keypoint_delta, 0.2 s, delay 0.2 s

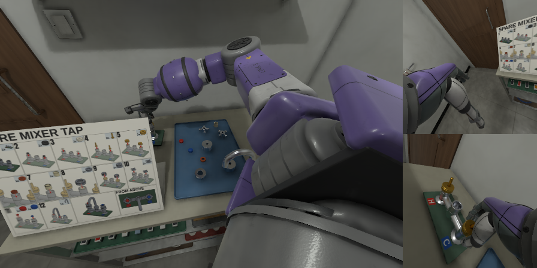R -242 391 485, 1 100 0, -63 1 77, 45, tips 15 17 125, 24 76 126, 6 77 125, -10 40 66. L -423 163 -172, 0 100 0, 86 0 -51, 96, tips 15 12 123, 21 -106 124, 4 -106 125, -13 -107 122. Base. Head -60 43. Camera 481, 0 68 74, 100 0 0

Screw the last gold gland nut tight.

R501499502492500530506499469t500508500i500491500m500493500 L500499500499500500499500500 E501500
